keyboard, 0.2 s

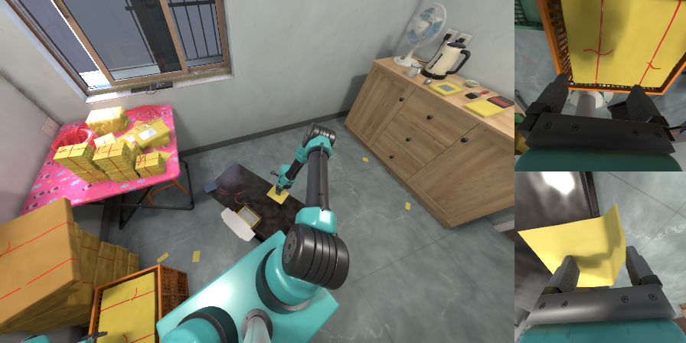R 171 1062 620, -5 100 -6, 60 8 80, 76. L -579 885 -167, 0 100 0, -24 0 97, 94. Camera 1492, 0 81 59, 100 0 0

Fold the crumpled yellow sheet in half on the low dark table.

R> a1 x1
